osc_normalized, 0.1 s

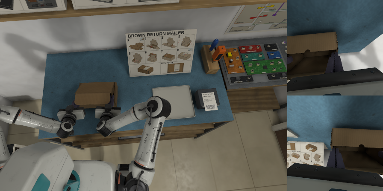R 504 -97 111, 82 -2 -57, 6 100 6, 2. L 503 100 111, 82 1 -57, -5 100 -5, 2. Base. Camera 122 -264 1141, 35 -2 -94, -3 -100 1

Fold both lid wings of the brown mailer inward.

[0.004, 0.003, 0.020, -0.002, 0.032, 0.010, 0.72, 0.002, -0.003, 0.020, -0.003, 0.038, -0.011, 0.72, 0.000, 0.000, 0.000]
